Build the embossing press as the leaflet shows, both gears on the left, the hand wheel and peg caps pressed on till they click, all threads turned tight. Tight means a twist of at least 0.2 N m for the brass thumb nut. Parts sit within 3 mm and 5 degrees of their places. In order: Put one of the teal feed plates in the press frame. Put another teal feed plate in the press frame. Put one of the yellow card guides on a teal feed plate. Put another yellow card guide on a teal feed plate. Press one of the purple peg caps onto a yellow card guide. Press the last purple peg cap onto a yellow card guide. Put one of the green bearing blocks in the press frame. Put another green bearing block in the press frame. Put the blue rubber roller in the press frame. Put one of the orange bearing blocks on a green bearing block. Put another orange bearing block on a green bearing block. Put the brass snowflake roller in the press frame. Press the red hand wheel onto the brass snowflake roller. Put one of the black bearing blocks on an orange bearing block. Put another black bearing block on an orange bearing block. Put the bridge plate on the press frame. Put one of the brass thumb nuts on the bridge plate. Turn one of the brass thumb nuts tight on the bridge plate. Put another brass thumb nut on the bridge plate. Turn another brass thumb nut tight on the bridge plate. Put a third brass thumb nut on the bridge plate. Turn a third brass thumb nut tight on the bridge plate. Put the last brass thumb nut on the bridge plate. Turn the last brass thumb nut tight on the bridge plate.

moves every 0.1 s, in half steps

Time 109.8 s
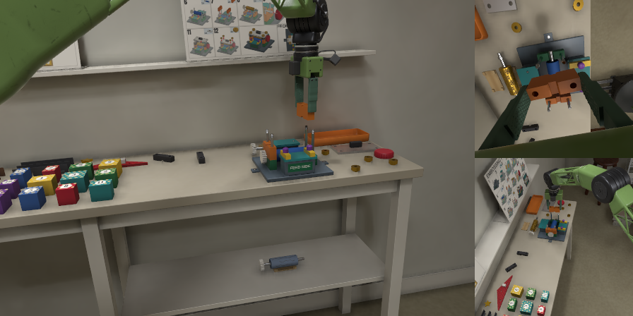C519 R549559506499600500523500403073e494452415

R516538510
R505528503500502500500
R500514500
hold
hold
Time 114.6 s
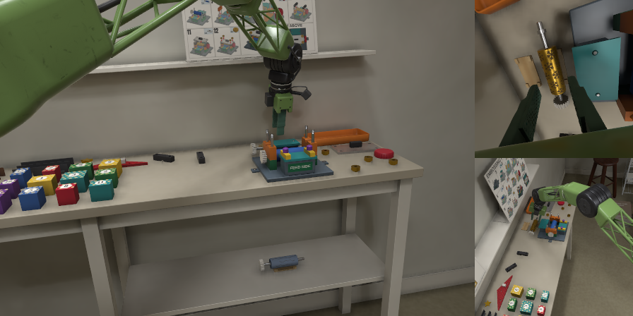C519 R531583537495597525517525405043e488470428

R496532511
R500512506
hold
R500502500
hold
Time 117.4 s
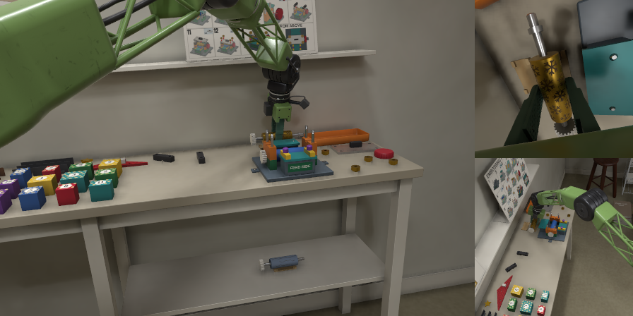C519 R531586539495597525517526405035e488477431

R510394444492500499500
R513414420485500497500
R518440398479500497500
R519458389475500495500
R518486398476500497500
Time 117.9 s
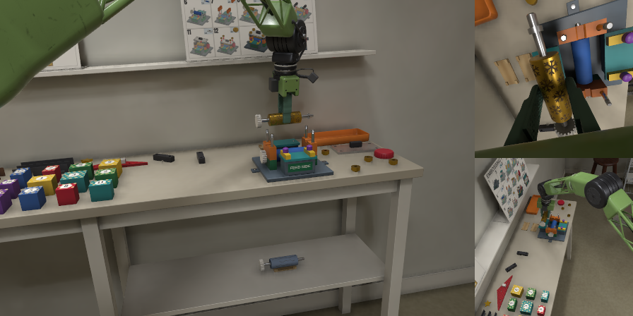C519 R535569515499600509518510402035e488454420

R514512417479500497500
R510536444486500499500
R504548468492500499500
R503544485
R502528496
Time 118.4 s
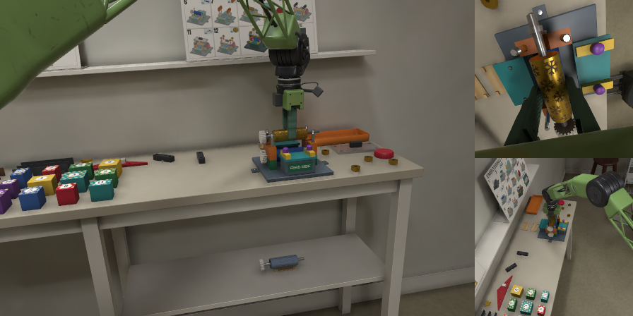C519 R537579505500600500518500402035e490453419

R502510499
R500502500
hold
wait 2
R499500498
R499502498500502500500
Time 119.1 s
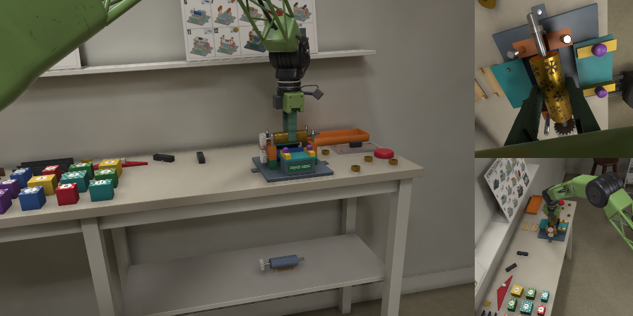C519 R537580504500600500518500402035e490455419

R500506500
R500506500
R500508500
R499506498
R500506500
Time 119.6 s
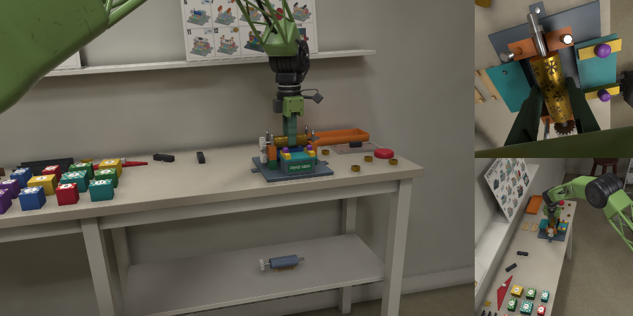C519 R537583504500600500517500402035e490456420

R500504500
R500502500
hold
hold
R500496500500500500500
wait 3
R500500500500500500510
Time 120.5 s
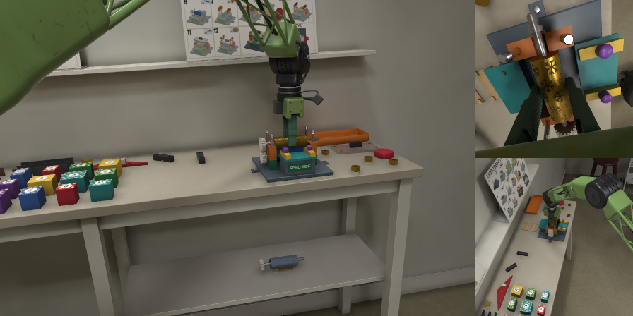C519 R537584504499600500518500402035e491457420

R500500500500500500508
hold
hold
R500492500
R500468500
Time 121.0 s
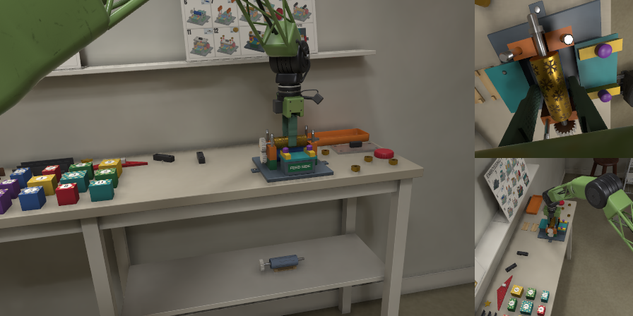C519 R537583504499600500518500402043e490456420

R502440499
R502416499
R500412500
R500426500
R500454500
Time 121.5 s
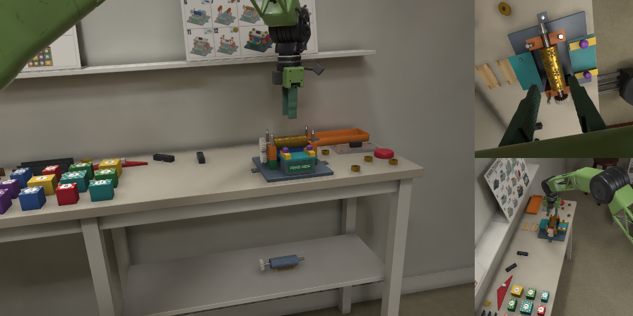C519 R537562504499600500518500402043e488446415

R500486500
R500502500
R500506500
hold
hold
hold
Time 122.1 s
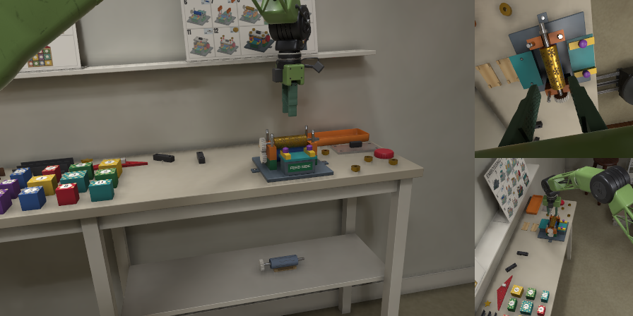C519 R537562504499600500518500402043e488445415

B502501499
B509506494
B521514486
B533521479
B542527473
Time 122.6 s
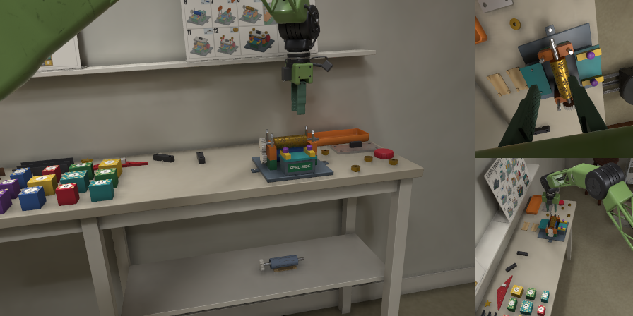C519 R546562510499600500513500401043e491445421

B547532469
B548535468
B545535469
B540532472
B532527477
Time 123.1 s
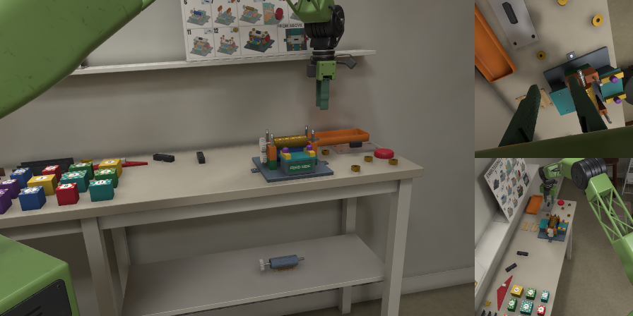C519 R565562523499600500501500400043e501445441

B522519484
B511510491
hold
hold
hold
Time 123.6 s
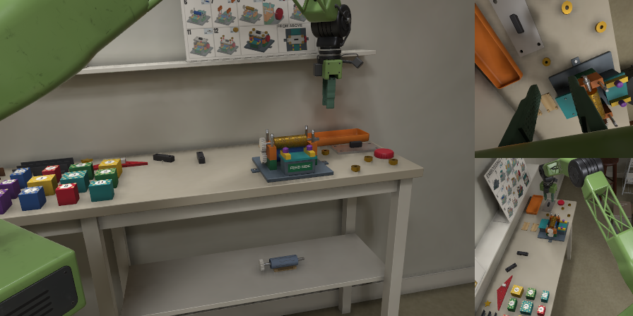C519 R569562524499600500499500400043e504445445

hold
hold
hold
R522514492495506485520
R544530484491512471500
R557542477489518462500
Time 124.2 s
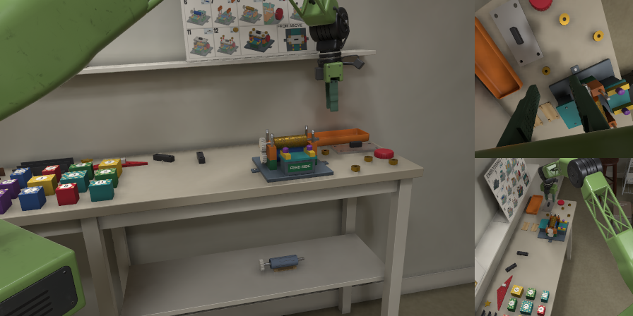C519 R573565523510600497495497400052e504446446

R566544473488520455500
R570542471488520452500
R567542474490520451500
R566540475490518451500
R565536481492516451500
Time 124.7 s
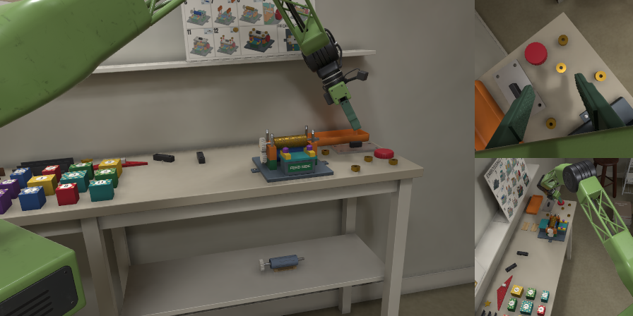C519 R591576516547586482475494403063e504455452

R563540494496514456500
R554542511497510463500
R537538531496506477500
R524530543
R516524531
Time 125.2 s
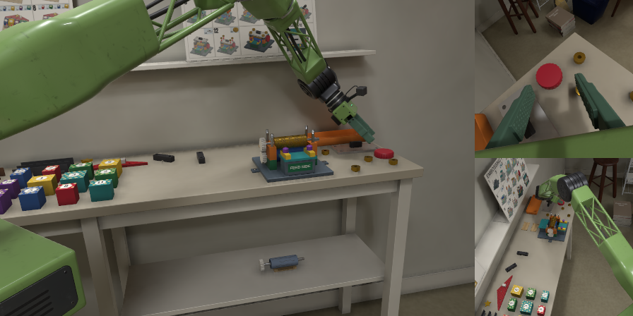C519 R604586520566571475466499406063e506473461

R515518514
R508510503
R501502502502500499500
hold
hold
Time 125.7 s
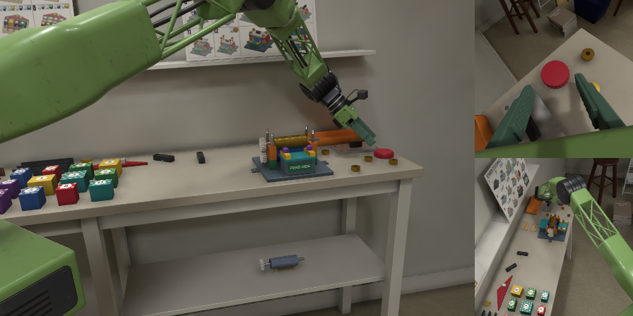C519 R605589522566571476466500406063e507477462

R515514493
R530526485
R538538483
R535538486
R528530489
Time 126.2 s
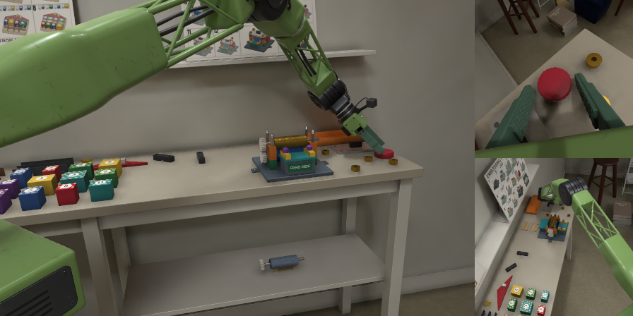C519 R612596519566571476466500406063e512484461

R520520493
R510510497
hold
hold
R500500500500500500460
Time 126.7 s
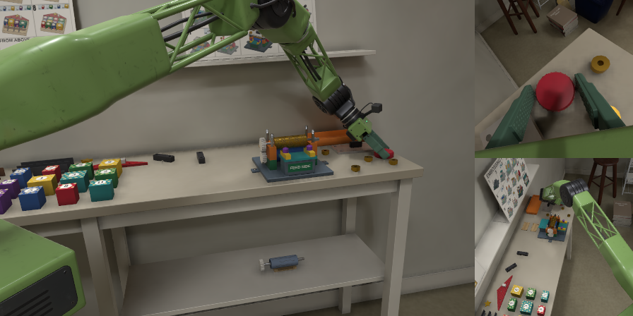C519 R615598518566571476466500406063e514487460

R500500500500500500460
R500500500500500500460
R500498500500500500490
R500500500500500500490
R500500500500500500490
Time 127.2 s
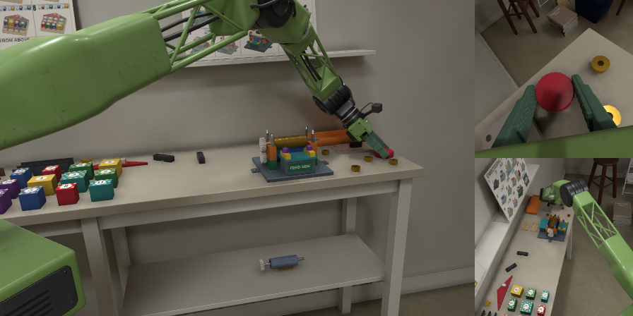C519 R615598518566571476466500406054e514487460

R500500500
hold
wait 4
R499476498
R494450500500498506500
R479432497497496518500
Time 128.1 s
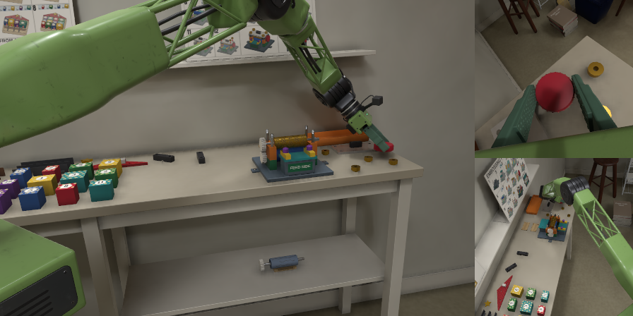C519 R614591518564573476467498406054e513482459

R465438493496496532500
R453458491496494545500
R443480488497490555500
R436496489500488561500
R428498490501488565500
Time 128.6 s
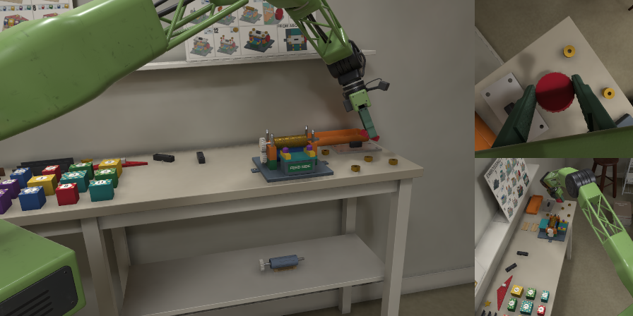C519 R599583515528593478480483404054e514470453

R423500490503488568500
R416502488506484574500
R409498486509482582500
R409494489512484585500
R413492488514484580500
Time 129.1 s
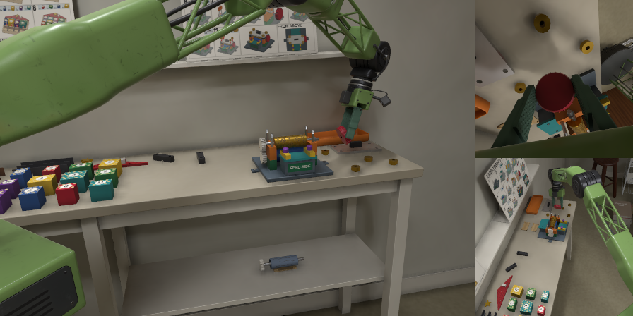C519 R576583512464592483507485401054e524477447

R424490488514486569500
R438488490514490559500
R455498494509494545500
R469508495506496529500
R478512495503498516500
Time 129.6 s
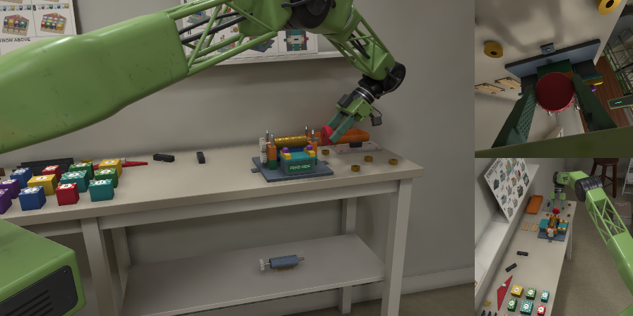C519 R563582509431571487518500402054e530488445

R483512496
R487508498
hold
hold
hold
R499500498
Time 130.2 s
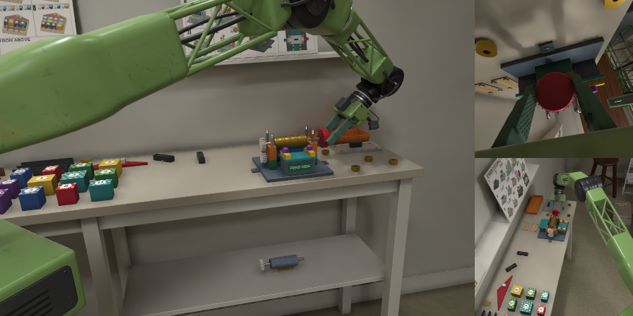C519 R561583509430570487518500402054e530488446

R495502497
R493500498
R492500499
R492500499
R490500498500502500500
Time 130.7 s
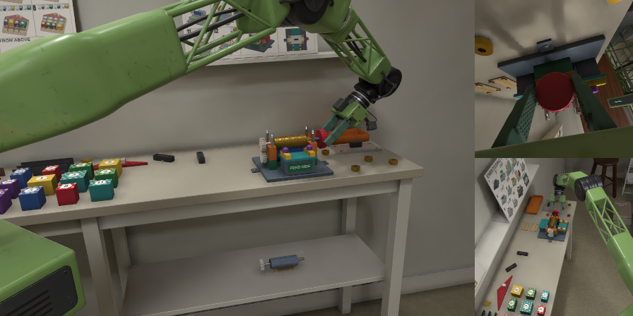C519 R559583509430570487518500402054e529486446

R490498498
R489498499
R489500499
R487500498
R490500498
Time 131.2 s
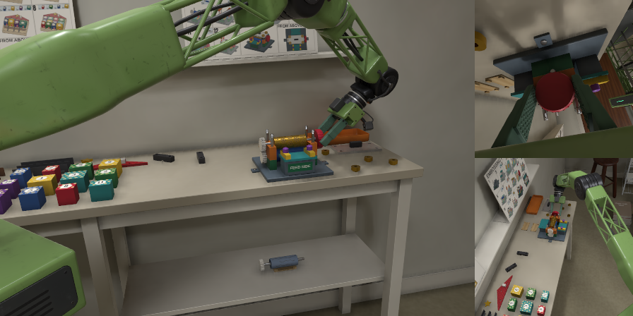C519 R556583508430571488517500401054e528482446

R492500499
hold
hold
R497500500
R501500502
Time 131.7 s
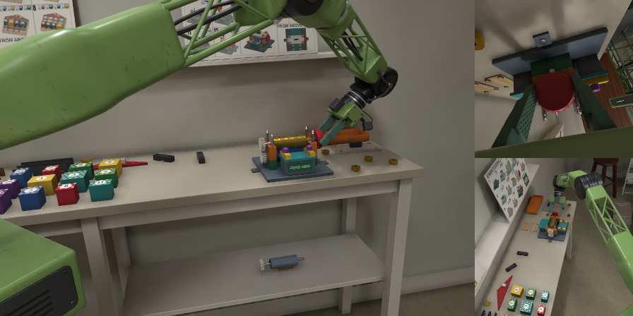C519 R556583508430571488517500401054e528482445

R506500500
R508500501
R508500501
hold
hold
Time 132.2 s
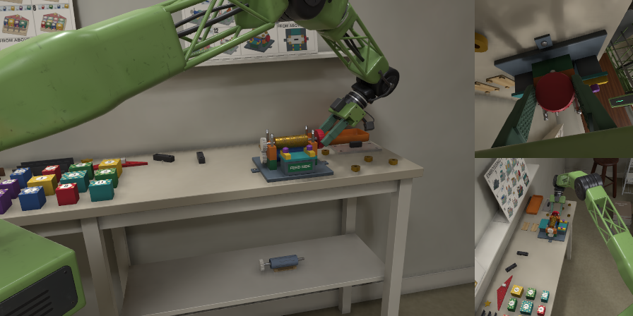C519 R557583508430570488517500402054e529483446

hold
R500500500500500500510
R500500500500500500509
hold
hold
R508490501
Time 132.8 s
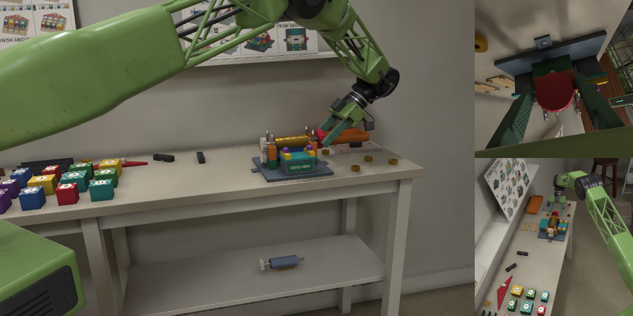C519 R557583508430570488517500401063e529483445

R522470505
R525444505
R515418503
R496410501506496500500
R477422504513488500500
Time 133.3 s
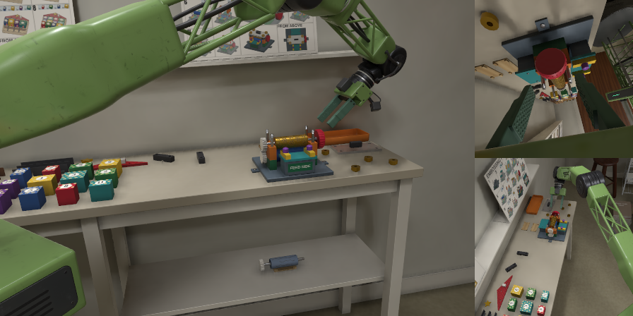C519 R561567509430571488518501402063e528477443

R448452510526478499473
R418486518541466499500
R393510520551456495500
R385526522557450493500
R382528522559446492500
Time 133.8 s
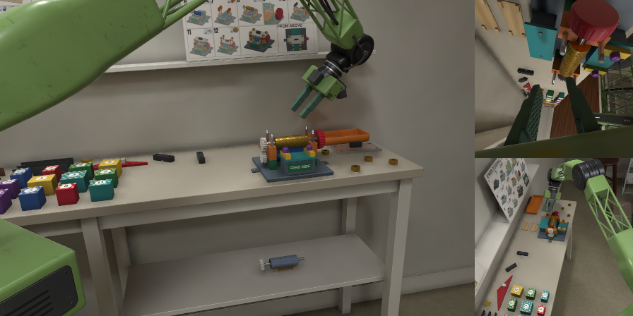C519 R538564513435576494550536421036e513455444

R385528522556446492500
R385528522555446490500
R385528522553446489500
R386526521551446488500
R389526521549446487500
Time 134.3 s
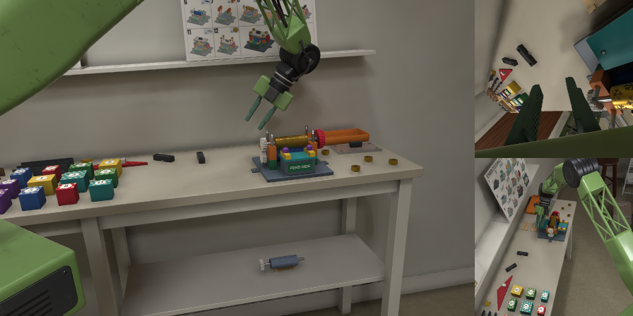C519 R506572519443582504580557481036e494440449

R390526523549446487500
R389526521548444485500
R391526520545444482500
R392526521543446482500
R395524522541446483500
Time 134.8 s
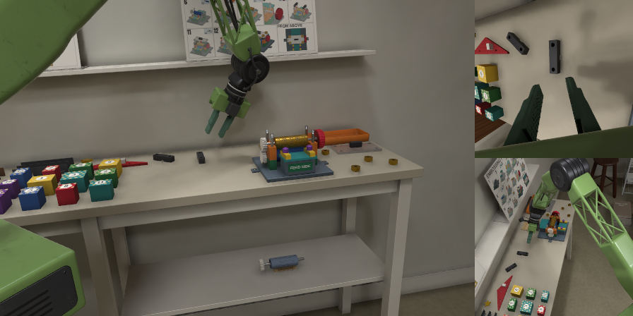C519 R476579525451586513580538546036e475433455

R398524519540448482500
R402522518538450480500
R408524518534454481500
R422528517527462485500
R441530514519472489500
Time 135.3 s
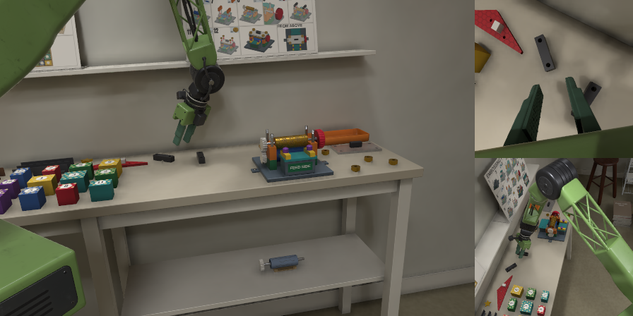C519 R451586529458588521554505584036e457431461

R464526510510484494500
R481520506
R494510502
hold
hold
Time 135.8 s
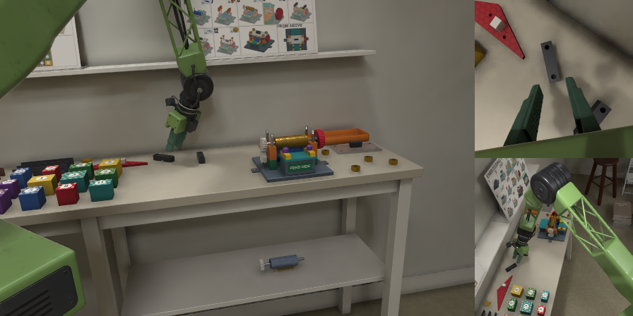C519 R445590531459588522548500588036e454433464

hold
R495514504
R488530508
R484540509
R484538509
R488528508
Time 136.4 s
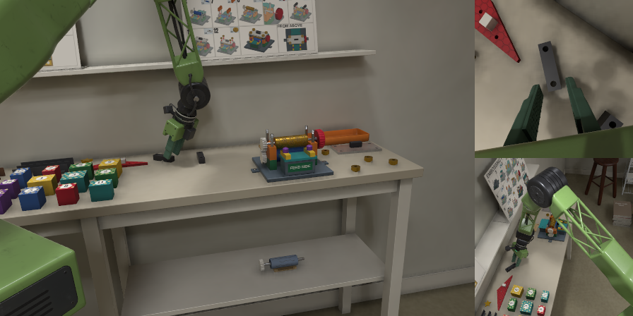C519 R442598533458588522548500588036e453439469

R491520505
hold
hold
hold
R500500500500500500464
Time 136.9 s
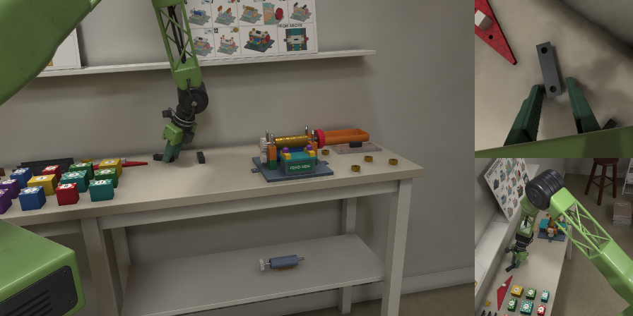C519 R441600533459588522548500588036e453441470

hold
hold
hold
hold
hold
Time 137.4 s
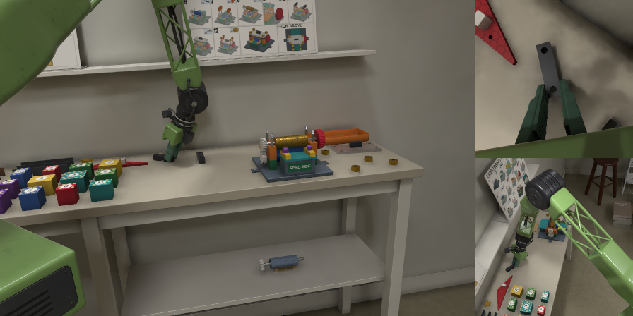C519 R441600533459588522548500588019e453441470

hold
hold
R504478499
R512454495
R531444484499506498500
R553450476499514498500
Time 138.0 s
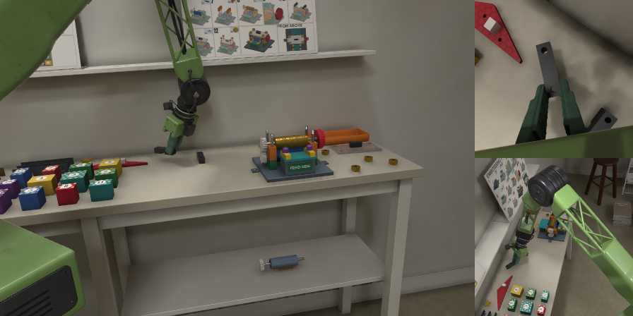C519 R444593532460589523549500587019e453435466

R579458464497524497500
R597462456496530495500
R606466452496534498500
R612466452497536497500
R612466449497536497500
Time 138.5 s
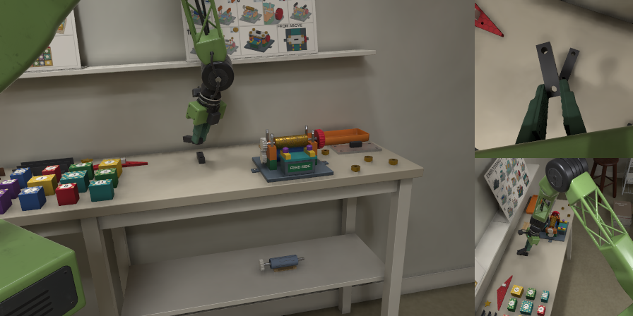C519 R470582520469590531572501570019e467424451

R610464450499536498500
R610464450500536500500
R610464450502536499500
R609464452502536499500
R607466453503536500500
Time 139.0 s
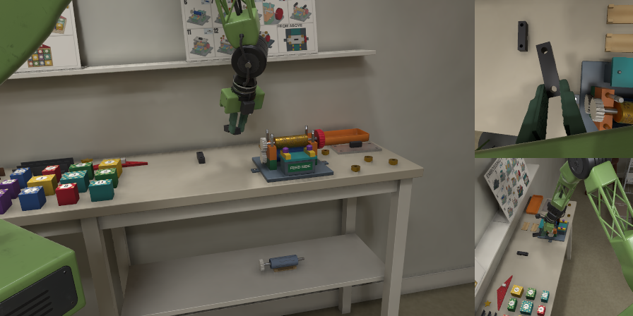C519 R500572507482590540591500542019e480415435

R599468455503532500500
R585474461503528500500
R566486470503522500500
R550500478503516500500
R529512488
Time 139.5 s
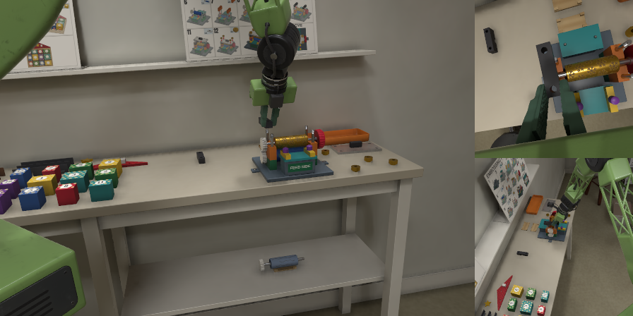C519 R522567498491589546598500519019e489412424

R512520495500504500500
R502514499
hold
R500500500
hold
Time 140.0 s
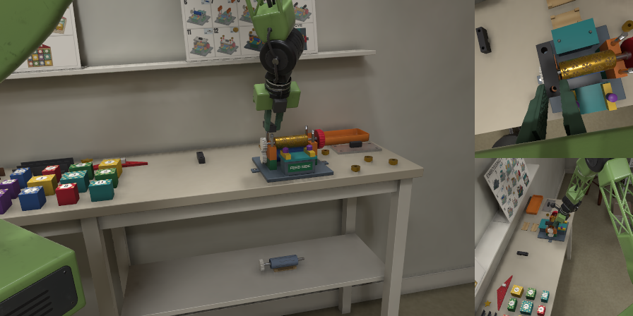C519 R523570497492589546598500517019e491414425

hold
hold
R500502500
R500504500
R498506501
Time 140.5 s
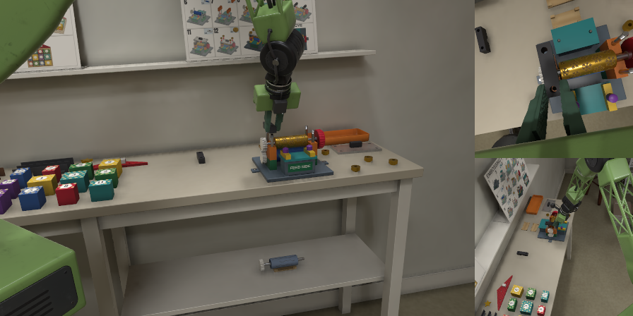C519 R523571497492589546598500517019e491414425

R497508500
R500510500
R500510500
R500510500
R500510500
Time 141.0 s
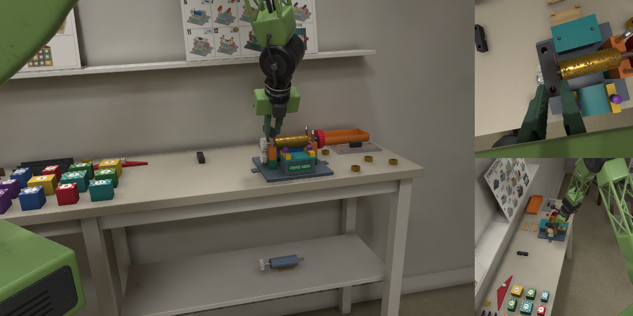C519 R523573497492589546598500517019e492416426

R500508500
hold
hold
hold
hold
R500516500
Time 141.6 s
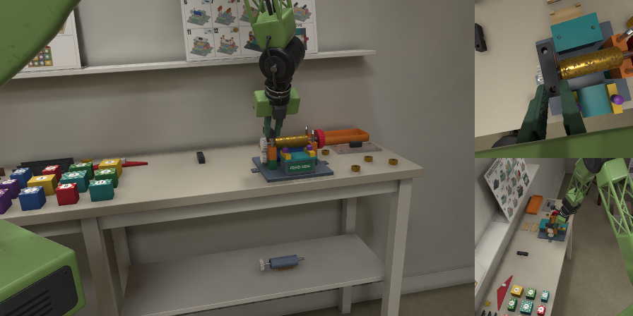C519 R523574497492589546598500517019e492416427

R500532500
R501534502
R500522500501500502510
R500512500500500500508
hold
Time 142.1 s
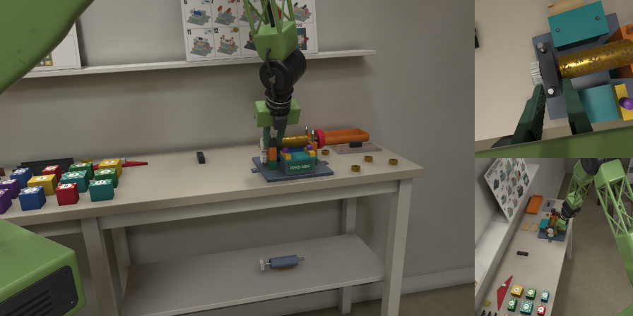C519 R523581497492589546598500518027e495421430

hold
hold
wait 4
R500500497
hold
hold
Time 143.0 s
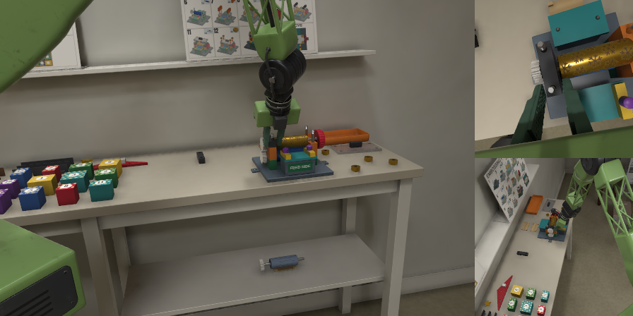C519 R523581497492589546598500518027e495421430

hold
R502478499
R502454496
R501438486
R500438482
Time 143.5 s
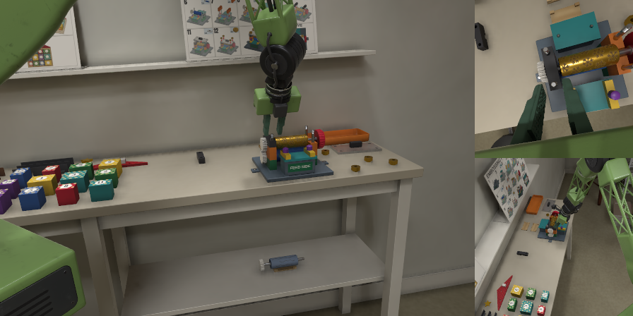C519 R523571495492589546598500517027e492415425

R488452489
R471472503497498500504
R450504527493498498500
R431524546492500499500
R416536559490500498500
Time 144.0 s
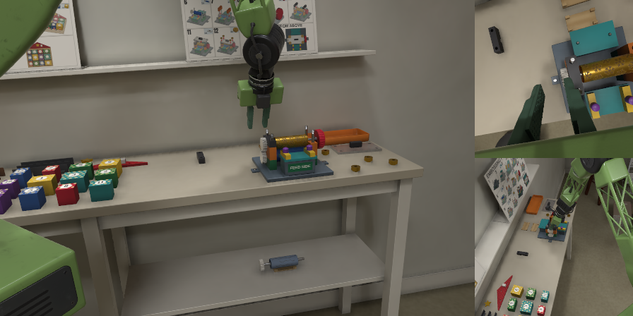C519 R511569501492591541598500518031e483411427

R410538561490498498500
R406538562490498498500
R409538562489498499500
R407538564489498499500
R409538562490498498500
